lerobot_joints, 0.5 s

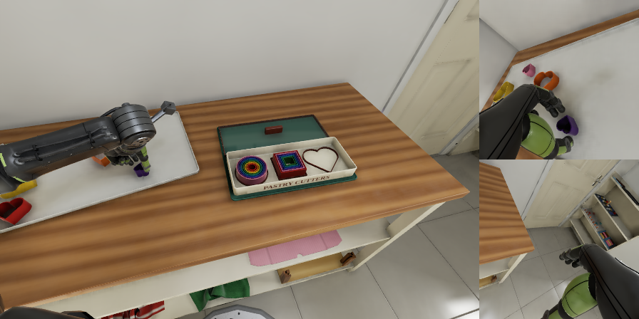R joints 80 104 -48 121 -98 91 -134, 329 -483 271, 1 0 -100, 87 -49 1, 96, tips 15 -12 123, 21 106 124, 4 106 125, -13 107 122, -28 104 102. L joints 63 61 -70 116 43 -108 112, 445 359 47, 0 0 -100, -40 -92 0, 40, tips 15 -19 124, 24 -74 125, 6 -74 125, -10 -40 66, -21 -39 60. Torso joints 349. Base. Head 10 48. Camera 98 13 516, 66 12 -75, 17 -98 0
{"right_j1.pos": 80.3, "right_j2.pos": 103.8, "right_j3.pos": -47.9, "right_j4.pos": 121.5, "right_j5.pos": -98.1, "right_j6.pos": 90.8, "right_j7.pos": -134.4, "right_grip.pos": 100, "right_thumb_x.pos": 14.9, "right_thumb_y.pos": -12.0, "right_thumb_z.pos": 123.1, "right_index_x.pos": 21.1, "right_index_y.pos": 105.6, "right_index_z.pos": 124.2, "right_middle_x.pos": 4.0, "right_middle_y.pos": 106.3, "right_middle_z.pos": 125.3, "right_ring_x.pos": -12.5, "right_ring_y.pos": 106.7, "right_ring_z.pos": 121.6, "right_little_x.pos": -28.1, "right_little_y.pos": 104.4, "right_little_z.pos": 102.2, "left_j1.pos": 63.1, "left_j2.pos": 61.3, "left_j3.pos": -69.8, "left_j4.pos": 115.7, "left_j5.pos": 43.3, "left_j6.pos": -108.2, "left_j7.pos": 112.4, "left_grip.pos": 42, "left_thumb_x.pos": 15.1, "left_thumb_y.pos": -19.3, "left_thumb_z.pos": 124.5, "left_index_x.pos": 23.7, "left_index_y.pos": -74.2, "left_index_z.pos": 125.4, "left_middle_x.pos": 6.5, "left_middle_y.pos": -74.3, "left_middle_z.pos": 125.2, "left_ring_x.pos": -9.7, "left_ring_y.pos": -40.1, "left_ring_z.pos": 66.2, "left_little_x.pos": -20.8, "left_little_y.pos": -39.0, "left_little_z.pos": 59.7, "t1.pos": 349.0, "forward.pos": 0.0, "left.pos": 0.0, "turn_left.pos": 0.0, "pan.pos": 9.9, "tilt.pos": 48.3}

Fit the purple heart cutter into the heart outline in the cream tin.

{"right_j1.pos": 80.3, "right_j2.pos": 103.8, "right_j3.pos": -47.9, "right_j4.pos": 121.5, "right_j5.pos": -98.1, "right_j6.pos": 90.8, "right_j7.pos": -134.4, "right_grip.pos": 100, "right_thumb_x.pos": 14.9, "right_thumb_y.pos": -12.0, "right_thumb_z.pos": 123.1, "right_index_x.pos": 21.1, "right_index_y.pos": 105.6, "right_index_z.pos": 124.2, "right_middle_x.pos": 3.9, "right_middle_y.pos": 106.3, "right_middle_z.pos": 125.3, "right_ring_x.pos": -12.6, "right_ring_y.pos": 106.7, "right_ring_z.pos": 121.6, "right_little_x.pos": -28.2, "right_little_y.pos": 104.3, "right_little_z.pos": 102.2, "left_j1.pos": 61.3, "left_j2.pos": 60.9, "left_j3.pos": -70.6, "left_j4.pos": 114.9, "left_j5.pos": 41.7, "left_j6.pos": -106.4, "left_j7.pos": 113.2, "left_grip.pos": 42, "left_thumb_x.pos": 15.3, "left_thumb_y.pos": -20.0, "left_thumb_z.pos": 124.1, "left_index_x.pos": 23.6, "left_index_y.pos": -74.3, "left_index_z.pos": 125.3, "left_middle_x.pos": 6.4, "left_middle_y.pos": -74.2, "left_middle_z.pos": 125.1, "left_ring_x.pos": -9.8, "left_ring_y.pos": -40.2, "left_ring_z.pos": 66.1, "left_little_x.pos": -20.9, "left_little_y.pos": -39.0, "left_little_z.pos": 59.1, "t1.pos": 349.1, "forward.pos": 0.0, "left.pos": 0.0, "turn_left.pos": 0.0, "pan.pos": 9.9, "tilt.pos": 48.3}
